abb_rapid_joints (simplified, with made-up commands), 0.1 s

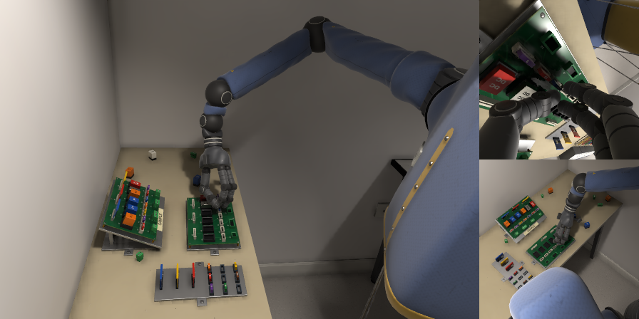R joints 100 48 -120 106 -51 32 -14, 652 -181 59, -31 48 -82, -89 14 42, 0, tips 0 -9 175, 15 16 178, -15 8 176. Torso joints 705. Base. Camera 312 745 748, 25 -84 -47, -94 -32 7
MoveAbsJ [100.0,47.7,-120.3,106.0,-50.6,31.7,-14.2], v10, fine, tool0;
g_MoveTo 0.0;
Set_thumb [0.0,-9.2,175.1];
Set_index [15.2,15.6,178.0];
Set_middle [-15.2,8.2,175.8];
Set_torso [705.0];
Set_base [0.0,0.0,0.0];

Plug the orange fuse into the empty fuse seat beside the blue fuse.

MoveAbsJ [100.0,47.7,-120.3,106.0,-50.6,31.8,-14.3], v10, fine, tool0;
g_MoveTo 4.7;
Set_thumb [0.0,-14.4,176.1];
Set_index [15.2,14.8,178.0];
Set_middle [-15.2,11.5,177.3];
Set_base [-0.1,0.1,0.0];
